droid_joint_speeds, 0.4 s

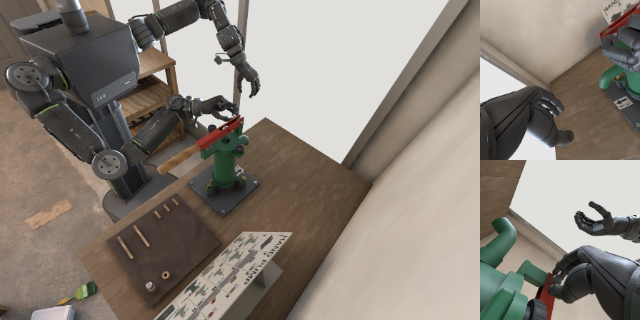R joints 51 8 -72 104 -35 -60 -9, 563 109 324, 97 -24 4, 23 96 17, 15, tips 13 25 104, 21 52 105, 5 53 106, -8 37 47, -18 35 42. L joints 128 65 -124 116 75 -60 54, 523 280 309, 0 0 -100, -100 0 0, 35, tips 12 -16 105, 18 -63 105, 3 -63 105, -10 -63 102, -23 -64 91. Torso joints 748. Base. Camera 855 -434 839, -26 58 -77, 87 49 7

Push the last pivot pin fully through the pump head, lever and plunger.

[-0.01, -0.01, -0.03, 0.06, -0.01, -0.07, -0.02, 0.79, 0.000, 0.000, 0.000, -0.003, 0.002, 0.003, 0.000, 0.000, 0.000, 0.000, -0.003, 0.008, -0.001, -0.003, 0.005, 0.00, 0.00, 0.00, 0.00, 0.00, 0.00, 0.00, 0.56, 0.000, 0.000, 0.000, 0.000, 0.000, 0.000, 0.000, 0.000, 0.000, 0.000, 0.000, 0.000, 0.000, 0.000, 0.000, -0.001, 0.000, 0.000, 0.000]
